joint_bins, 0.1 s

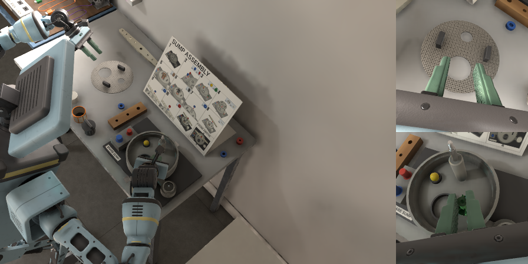R joints 109 87 -70 134 -95 51 15, 471 -292 985, 60 42 -68, 58 -82 0, 13. L joints 90 58 -47 87 -73 69 -46, 606 293 940, 31 -69 -66, -91 -41 0, 35. Torso joints 356. Base. Camera 19 -796 2271, 43 32 -84, 74 -67 12

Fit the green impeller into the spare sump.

123 138 126 128 121 123 134 0 128 128 128 128 128 128 128 81 128 128 128 128
